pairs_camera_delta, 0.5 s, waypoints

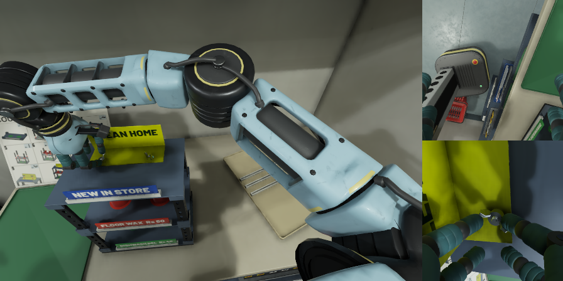R -298 39 489, -3 51 86, 1 86 -51, 16, tips 18 -16 131, 19 16 131, -19 16 131, -19 -16 131. L -488 365 277, 8 69 72, -38 -65 66, 112, tips 19 66 131, 19 -66 131, -19 -66 131, -19 66 131. Base. Head -32 44. Camera 1577, 0 -72 -70

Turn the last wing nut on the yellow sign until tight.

R: position x=-1 y=+0 z=-2 rotation rx=-4.1 ry=-3.0 rz=-5.6 grip=-2 thumb thumb_x=-1 thumb_y=+0 thumb_z=+0 index index_x=+0 index_y=-2 index_z=-1 ring ring_x=+0 ring_y=+0 ring_z=+0 | L: position x=+0 y=+0 z=+0 thumb thumb_x=+0 thumb_y=+0 thumb_z=+0 index index_x=+0 index_y=+0 index_z=+0 middle middle_x=+0 middle_y=-1 middle_z=+0 ring ring_x=+0 ring_y=+0 ring_z=+0 | base forward=+0 left=+0 turn_left=+0.0
